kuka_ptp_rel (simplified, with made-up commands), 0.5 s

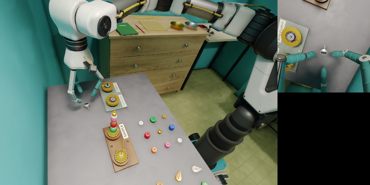R joints 102 31 -100 80 97 -85 48, 707 -178 67, 0 1 -100, 100 -1 0, 46, tips 0 -29 200, 26 15 199, -25 15 199. Torso joints 285. Base. Camera 662 234 493, -28 -66 -70, -96 25 15

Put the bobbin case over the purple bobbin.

PTP_REL {A1 -1.70, A2 -0.55, A3 -2.04, A4 0.09, A5 -1.02, A6 2.74, A7 0.13}
GRIP(34.6)
SET_thumb({thumb_x 0.0, thumb_y 0.3, thumb_z -0.6})
SET_index({index_x -1.3, index_y -0.9, index_z -0.1})
SET_middle({middle_x 0.8, middle_y -0.7, middle_z 0.0})
SET_torso({t1 0.8})
